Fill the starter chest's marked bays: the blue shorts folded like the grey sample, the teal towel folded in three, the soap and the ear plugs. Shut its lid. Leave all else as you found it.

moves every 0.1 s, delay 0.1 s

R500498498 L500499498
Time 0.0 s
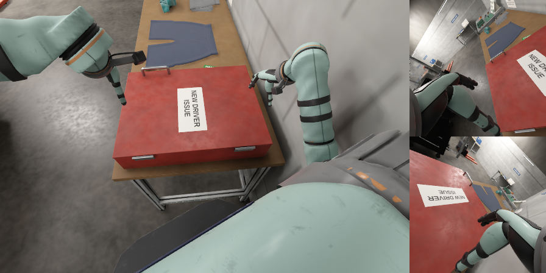C558 R552612366500600500452500588081t513490603i518589604m503590605e583614294 L449582340500600500548500412081t513510603i518411604m503411605e404528271 E471557

E500490
L499498498 E500465
R499498499 E500436
E500416
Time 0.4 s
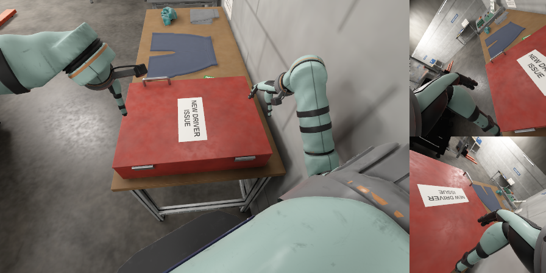C550 R552614364500600500452500588081t513490603i518589604m503590605e583616292 L449584338500600500548500412081t513510603i518411604m503411605e403530269 E471550

E500415
E500437
hold
hold
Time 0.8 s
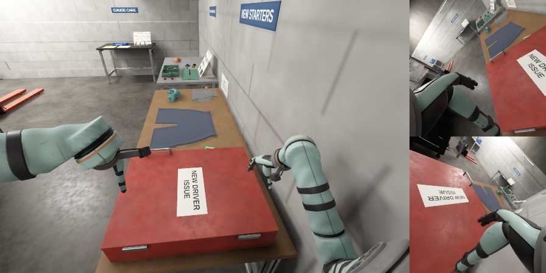C533 R552620361500600500452500588081t513490603i518589604m503590605e583622289 L449590335500600500548500412081t513510603i518411604m503411605e404536266 E471533

hold
hold
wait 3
E508501
E530503
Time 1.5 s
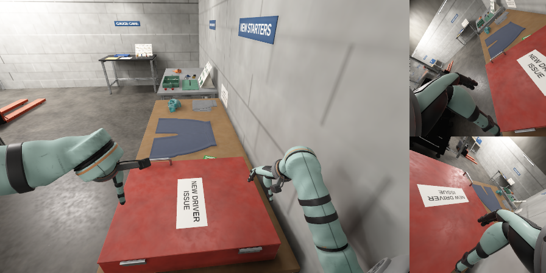C532 R552620361500600500452500588081t513490603i518589604m503590605e584622289 L449591335500600500548500412081t513510603i518411604m503411605e404536266 E471532

E561507
E593511
E620514
E639517
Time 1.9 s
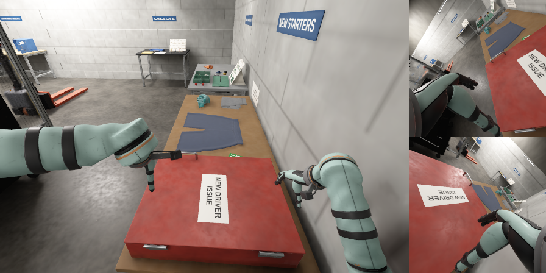C534 R587620343500600500478500598081t513490603i518589604m503590605e597621265 L481590347500600500522500402081t513510603i518411604m503411605e418535293 E488533

E648518
E645517
E631516
E607513
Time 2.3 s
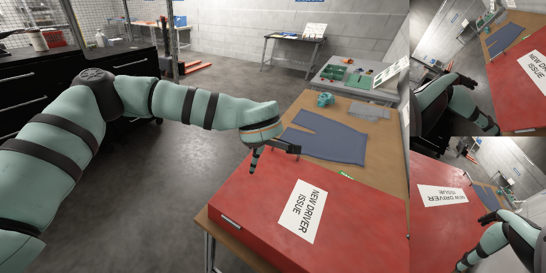C538 R639618273500600500540500592081t513490603i518589604m503590605e601620204 L556589339500600500460500408081t513510603i518411604m503411605e473534333 E524538

E575509
hold
hold
hold
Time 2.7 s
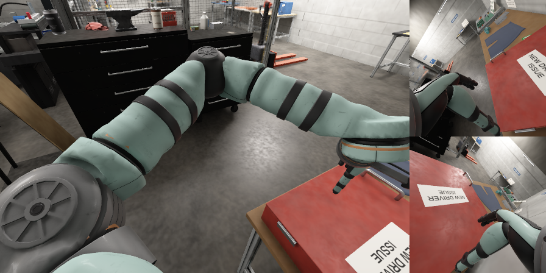C541 R646617229500600500567500574081t513490603i518589604m503590605e588619175 L588588318500600500433500426081t513510603i518411604m503411605e507533338 E542540

hold
hold
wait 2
E495501
E475507
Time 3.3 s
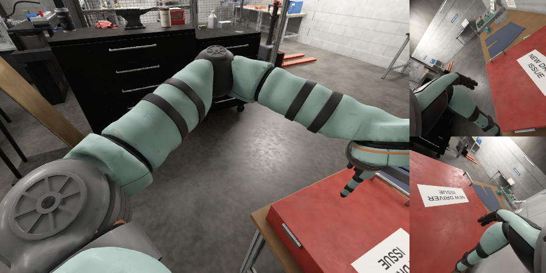C541 R646617228500600500567500574081t513490603i518589604m503590605e588619175 L588588317500600500433500426081t513510603i518411604m503411605e508533338 E543540

E443515
E410524
E387530
E380532
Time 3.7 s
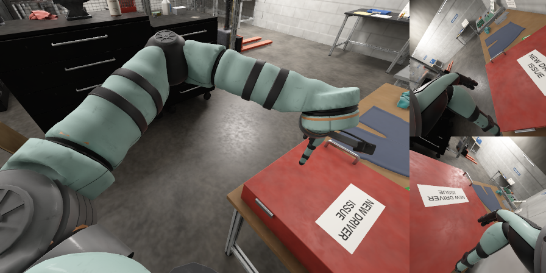C546 R639616274500600500540500592081t513490603i518589604m503590605e601617205 L556586340500600500460500408081t513510603i518411604m503411605e473531334 E524545

E392529
E420522
E454513
hold
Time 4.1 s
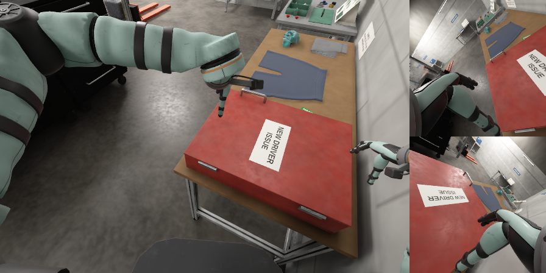C552 R612613324500600500502500600081t513490603i518589604m503590605e603615245 L510584352500600500498500400081t513510603i518411604m503411605e436529315 E501551

hold
hold
hold
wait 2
B500501499
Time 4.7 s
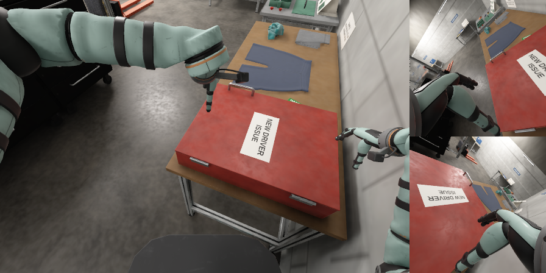C552 R609613327500600500499500600081t513490603i518589604m503590605e603615248 L507584353500600500501500400081t513510603i518411604m503411605e434529314 E500552

B500505496
B500511491
B501517486
B502524480
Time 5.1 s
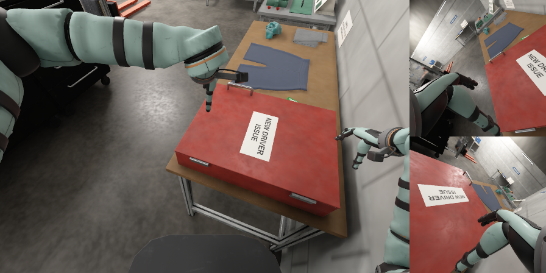C552 R609614327499600500499500600081t513490603i518589604m503590605e602615248 L506584353499600500501500400081t513510603i518411604m503411605e432529313 E500552

B502531475
B502536470
B503542465
B503547461
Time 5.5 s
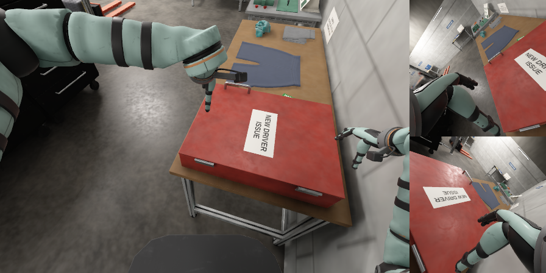C552 R609613327500600500499500600081t513490603i518589604m503590605e602615248 L506584353500600500501500400081t513510603i518411604m503411605e433529314 E500552

B504552457
B504556454
L498499500 B505560451
B505563448
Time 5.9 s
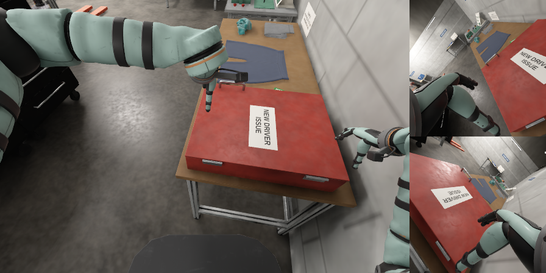C552 R609613327499600500499500600081t513490603i518589604m503590605e602615249 L506584353500600500501500400081t513510603i518411604m503411605e433529314 E500552

B506566445
B506568444
B506570443
B506571441
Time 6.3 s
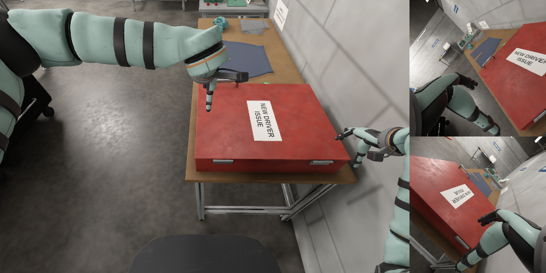C552 R609613327500600500499500600081t513490603i518589604m503590605e603615249 L507584353500600500501500400081t513510603i518411604m503411605e434529314 E500552

B506571441
B506571441
B506570442
B506568443
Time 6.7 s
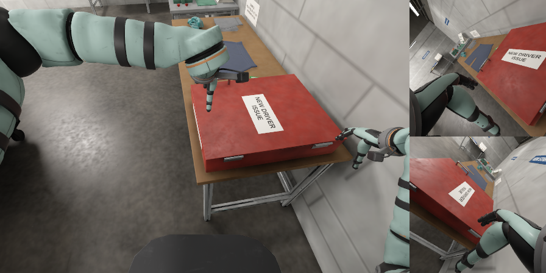C552 R610613327500600500499500600081t513490603i518589604m503590605e603615249 L507584353500600500501500400081t513510603i518411604m503411605e434529314 E500552

B506567445
B506564447
B505561450
B505557453
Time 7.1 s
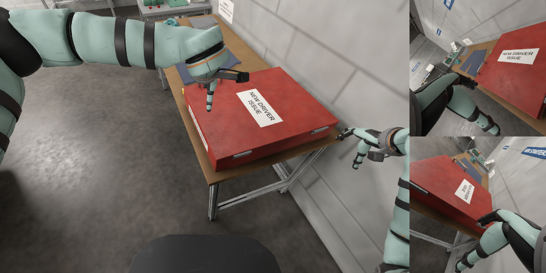C552 R610613327500600500499500600081t513490603i518589604m503590605e604615248 L507584353500600500501500400081t513510603i518411604m503411605e435529314 E500552

B504553456
B503548460
B503543465
B503538469
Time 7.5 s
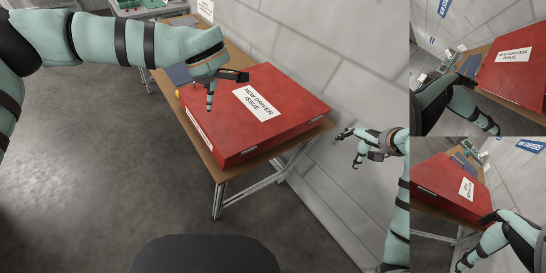C552 R610613327500600500499500600081t513490603i518589604m503590605e604615248 L507584353500600500501500400081t513510603i518411604m503411605e435529314 E500552

B502532473
B501526479
B501519484
B501513489
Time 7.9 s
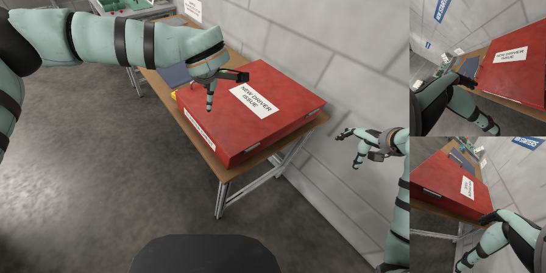C552 R610613327500600500499500600081t513490603i518589604m503590605e604615248 L507584353500600500501500400081t513510603i518411604m503411605e435529314 E500552

B501507495
hold
R502500499
hold
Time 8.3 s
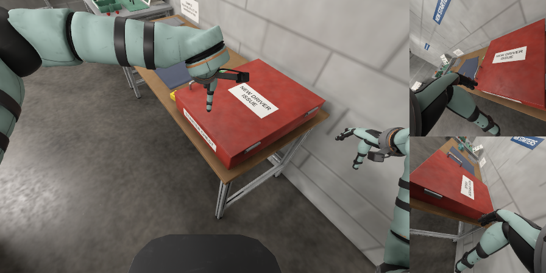C552 R610613327500600500499500600081t513490603i518589604m503590605e603615248 L507584353500600500501500400081t513510603i518411604m503411605e434529313 E500552

hold
hold
hold
hold
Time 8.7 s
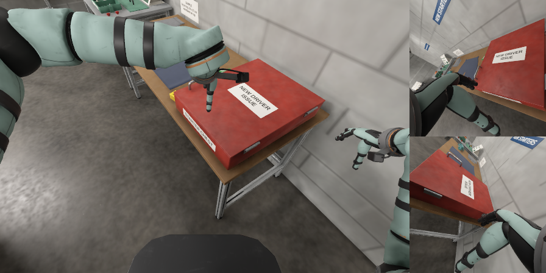C552 R609613327500600500499500600081t513490603i518589604m503590605e603615248 L507584353500600500501500400081t513510603i518411604m503411605e434529314 E500552

hold
hold
hold
B502504497
